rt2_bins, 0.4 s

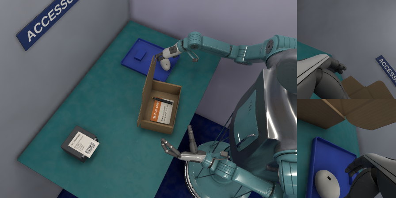R 494 -407 866, 17 -39 -91, 91 41 0, 75, tips 15 2 125, 21 91 125, 4 91 125. L 399 96 1024, 60 -79 15, -80 -58 12, 96, tips 15 12 123, 21 -106 124, 4 -106 125. Base. Camera 478 452 1902, 6 -49 -87, -98 -17 3

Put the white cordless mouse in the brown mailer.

0 128 128 101 128 128 129 57 128 128 128 128 128 128 128 128 128 128 128 128 128 128 128 0 128 128 128 128 128 128 128 128 128 128 128 128
